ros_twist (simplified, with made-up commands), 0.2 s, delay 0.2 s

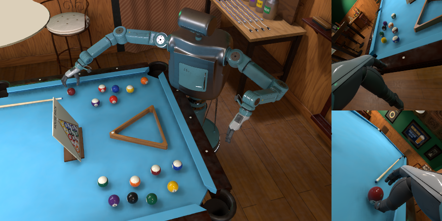R 465 -759 843, 13 -11 -99, 75 -64 17, 63, tips 15 8 124, 21 86 125, 4 86 125. L 502 376 929, -16 5 -99, -94 29 17, 96, tips 15 12 123, 21 -106 124, 4 -106 125. Base. Camera 1595 477 2063, -66 -31 -68, -43 90 1

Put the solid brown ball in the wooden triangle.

right_twist: {linear: {x: 0.016, y: -0.017, z: -0.099}, angular: {x: -0.02, y: -0.04, z: 0.00}}
right_gripper: {position: 0.064}
right_thumb: {thumb_x: 0.000, thumb_y: 0.000, thumb_z: 0.000}
right_index: {index_x: 0.000, index_y: 0.000, index_z: 0.000}
right_middle: {middle_x: 0.000, middle_y: 0.000, middle_z: 0.000}
left_twist: {linear: {x: 0.000, y: 0.000, z: 0.000}, angular: {x: 0.00, y: 0.00, z: 0.00}}
left_gripper: {position: 0.096}
left_thumb: {thumb_x: 0.000, thumb_y: 0.000, thumb_z: 0.000}
left_index: {index_x: 0.000, index_y: 0.000, index_z: 0.000}
left_middle: {middle_x: 0.000, middle_y: 0.000, middle_z: 0.000}
cmd_vel: {linear: {x: 0.000, y: 0.000}, angular: {z: 0.00}}
